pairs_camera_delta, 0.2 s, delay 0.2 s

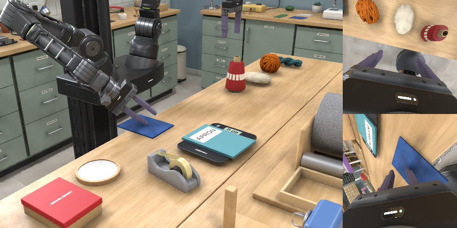R -79 10 1341, 74 56 37, -65 73 21, 37. L 269 -367 1751, 1 91 41, -59 33 -74, 110. Camera 589, -1 -91 -41

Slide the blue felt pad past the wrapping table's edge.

R: position x=-8 y=-7 z=-4 rotation rx=+0.4 ry=+0.4 rz=-1.6 grip=+1 | L: position x=+0 y=+0 z=+0
